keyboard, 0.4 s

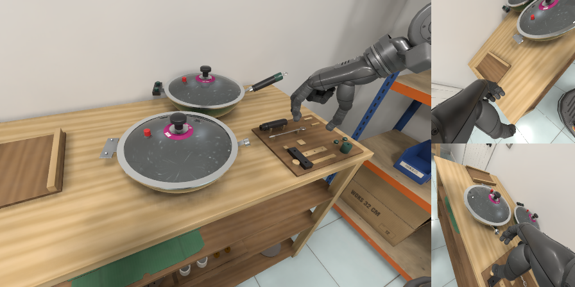R 227 238 385, 0 100 0, -86 -1 52, 53, tips 15 13 125, 24 80 126, 7 81 126, -10 40 66, -21 39 59. L -389 258 108, 4 96 -26, 16 -26 -95, 67, tips 15 -6 124, 21 -88 126, 4 -87 125, -12 -88 122, -27 -87 110. Base. Head -30 33. Camera 461, 4 64 77, 100 -6 0

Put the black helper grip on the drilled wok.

R> s1 x1 L> s1 x1 B -13 -7 -4.4
